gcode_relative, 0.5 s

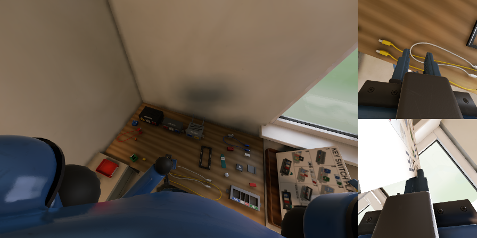R 304 -765 325, 89 7 -46, 19 85 49, 2. L 311 100 177, 34 0 -94, 0 -100 0, 30. Base. Camera 103 11 934, 58 9 -81, 15 -99 0

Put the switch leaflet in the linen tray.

T1 G91 G1 X0.1 Y0.9 Z-45.1 A0.0 B0.0 C0.0 S0.0
